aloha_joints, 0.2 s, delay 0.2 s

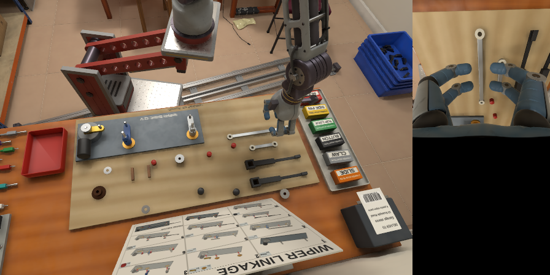R joints 51 33 111 0 36 22, 620 -403 864, 0 0 -100, 31 -95 0, 29, tips 18 -22 130, 18 22 131, -18 22 131, -18 -22 131. Torso joints 381. Base. Camera 405 -814 1508, 0 46 -89, 99 11 5
[0.888, 0.576, 1.931, -0.005, 0.636, 0.377, 0.23, 0.018, -0.022, 0.130, 0.018, 0.022, 0.131, -0.018, 0.022, 0.131, -0.018, -0.022, 0.131, 0.381, 0.000, 0.000, 0.000]

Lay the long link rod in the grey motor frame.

[0.886, 0.652, 1.943, -0.006, 0.546, 0.388, 0.17, 0.018, -0.018, 0.129, 0.018, 0.017, 0.129, -0.018, 0.017, 0.129, -0.018, -0.017, 0.129, 0.381, 0.000, 0.000, 0.000]
